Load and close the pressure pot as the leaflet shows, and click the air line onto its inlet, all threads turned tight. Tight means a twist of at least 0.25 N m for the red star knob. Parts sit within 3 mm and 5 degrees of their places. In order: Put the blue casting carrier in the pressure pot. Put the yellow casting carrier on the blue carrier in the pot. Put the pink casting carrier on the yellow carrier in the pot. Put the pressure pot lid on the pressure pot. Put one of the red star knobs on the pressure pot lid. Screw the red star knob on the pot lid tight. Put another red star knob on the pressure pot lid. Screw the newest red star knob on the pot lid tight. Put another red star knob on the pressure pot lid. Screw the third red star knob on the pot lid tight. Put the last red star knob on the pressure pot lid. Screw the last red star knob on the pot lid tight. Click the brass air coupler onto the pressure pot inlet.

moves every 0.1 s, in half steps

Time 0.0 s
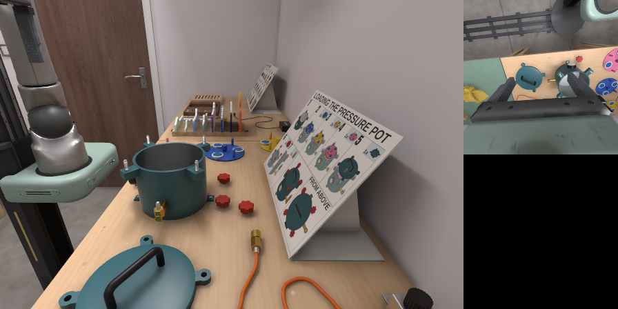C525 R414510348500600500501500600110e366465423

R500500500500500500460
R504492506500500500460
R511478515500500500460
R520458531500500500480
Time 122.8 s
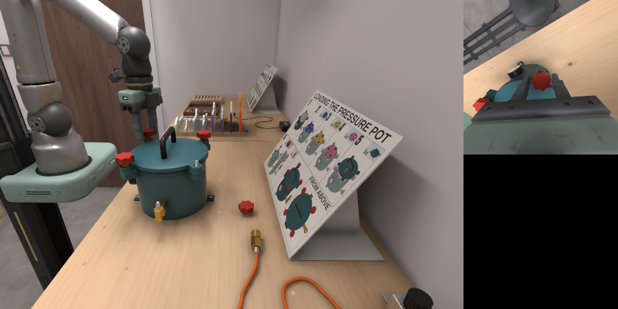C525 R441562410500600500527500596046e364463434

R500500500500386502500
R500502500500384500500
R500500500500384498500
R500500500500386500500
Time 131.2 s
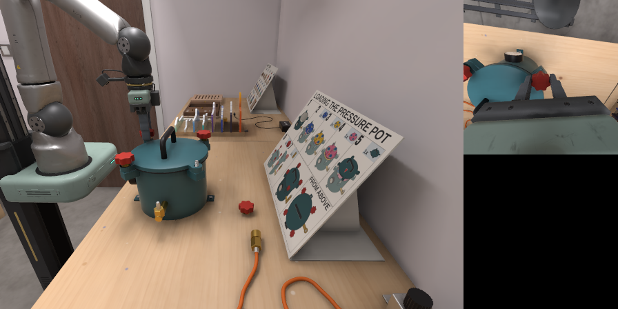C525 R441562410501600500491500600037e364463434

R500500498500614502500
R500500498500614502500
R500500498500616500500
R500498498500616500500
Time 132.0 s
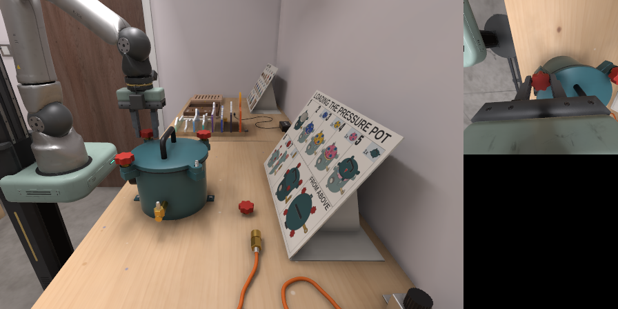C525 R441562410501600500599499489037e364463434

R500498498500616502500
R500498498500616502500
R500498498500614502500
R500498498500610502500
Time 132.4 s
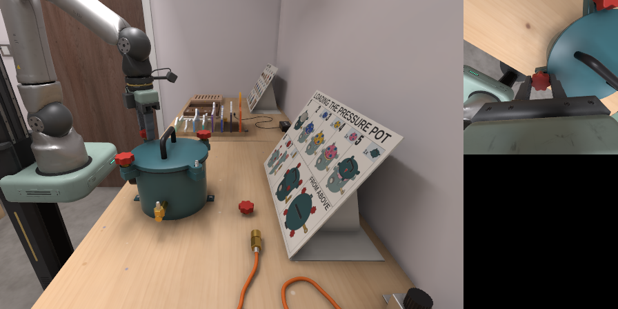C525 R441562410501600500555500416037e364463434

R500498498500590502500
R500498498500562500510
R500498498500510500509
R498498500500460502500
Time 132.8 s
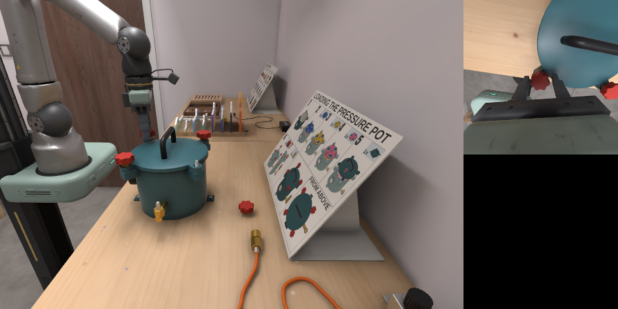C525 R441562410500600500530500404046e364463434

R500500500500422502500
R500500500500396500500
R500500500502386500500
R500500500502384500500
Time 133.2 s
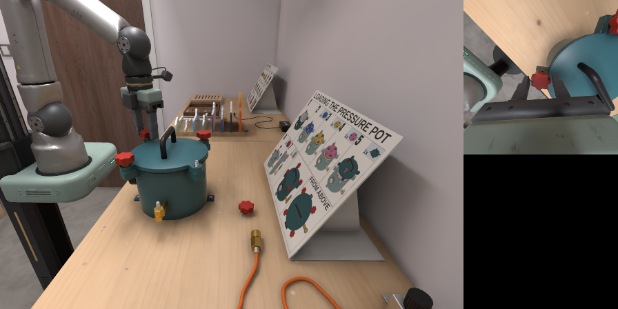C525 R441562410500600500589500454046e364463434

R500500500500386500500
R500500500500386500500
R500500500500386500500
R500500500500386500500
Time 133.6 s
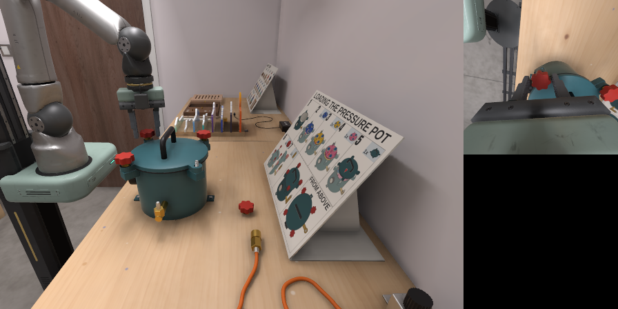C525 R441562410500600500592500540046e364463434

R500500500500386500500
R500500500500384500500
R500500500500384500500
R500500500500386500500
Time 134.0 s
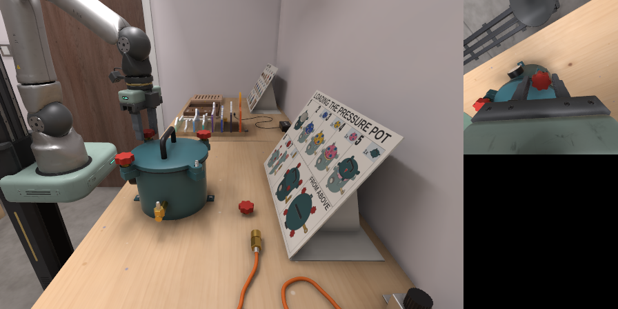C525 R441562410500600500527500596046e364463434

R500500500500386500500
R500500500500386500500
R500500500500386500500
R500500500500386500500
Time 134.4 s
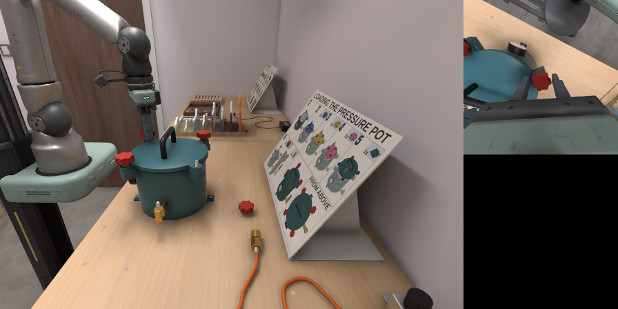C525 R441562410500600500442500582046e364463434

R500500500500384500500
R500500500500384500500
R500500500500386500500
R500500500500386500500
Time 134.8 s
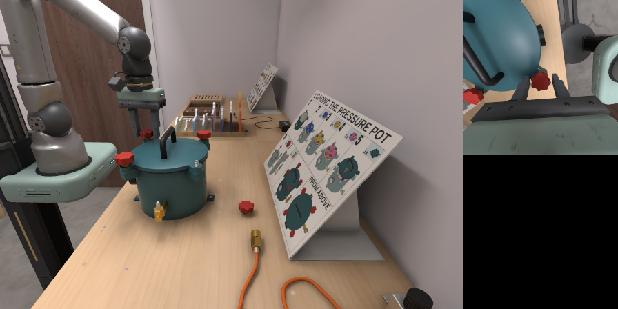C525 R441562410500600500400500506046e364463434

R500500500500386500500
R500500500500390500500
R500500500500410500500
R500500500500436500500
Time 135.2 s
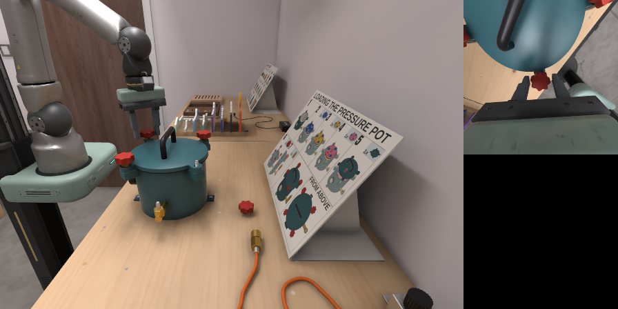C525 R441562410500600500423500437046e364463434

R500500500500466498500
hold
R500500500500500500500
hold
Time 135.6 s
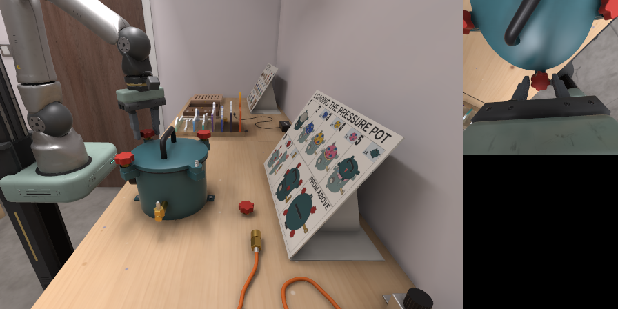C525 R441562410500600500429500429046e364463434

R500500500500504500485
R500500500500524500500
R500500500500552500500
R498500498500582500500
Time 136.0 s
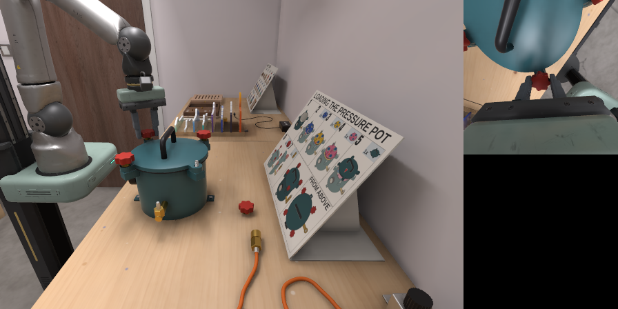C525 R441562410500600500412500452036e364463434

R500500500500604500500
R500500500500612500500
R500500500500614500500
R500500500500614500500
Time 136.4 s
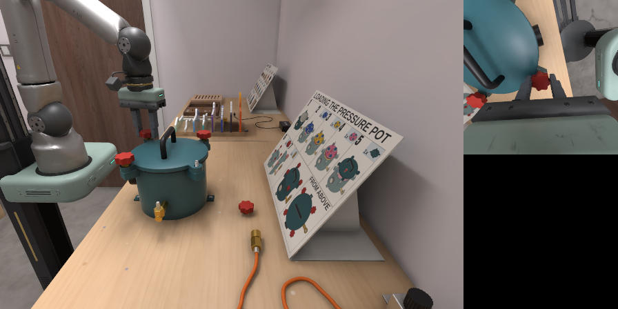C525 R441562410500600500407500536036e364463434

R500500500500614500500
R500500498500616500500
R500500498500616500500
R500500498500614500500
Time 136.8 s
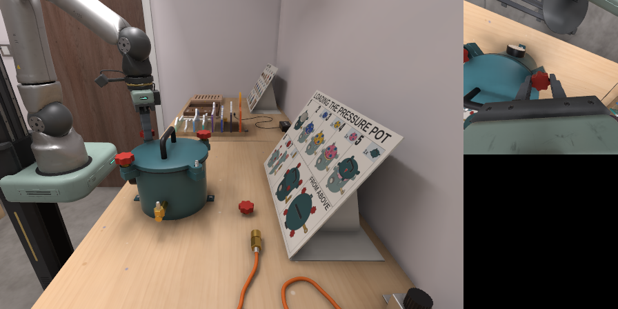C525 R441562410500600500469500595036e364463434

R500500498500614500500
R500500498500616500500
R500500498500616500500
R500500498500614500500
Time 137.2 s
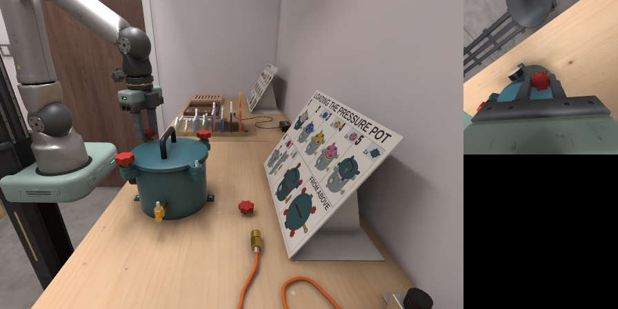C525 R441562410500600500545500589036e364463434

R500500498500614500500
R500500498500616500500
R500500498500616500500
R500500498500614500500
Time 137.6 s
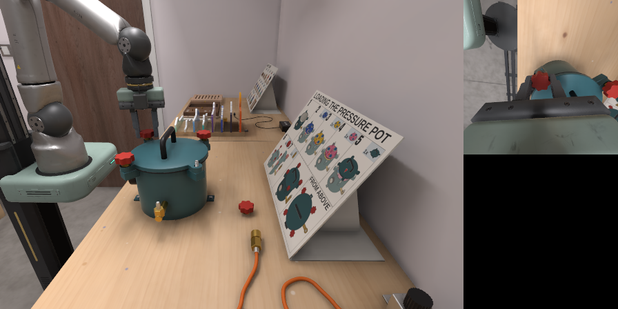C525 R441562410500600500599500511036e364463434

R500500496500614500500
R500498496500616500500
R500498496500616500500
R500498498500614500500
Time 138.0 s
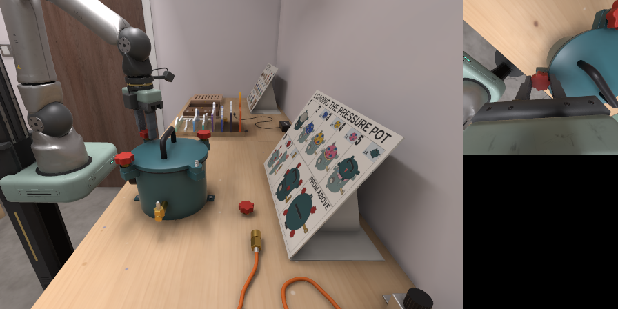C525 R441562410500600500571500430036e364463434

R500498498500610500500
R498498498500590502500
R498498498500562502510
R498498498500510500500
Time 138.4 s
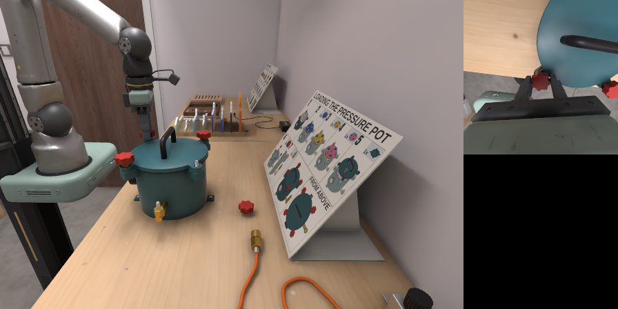C525 R441562410500600500522500402038e364463434

R498498498500462500500
R500500500500424500500
R502500500500400500500
R500500500500392500500
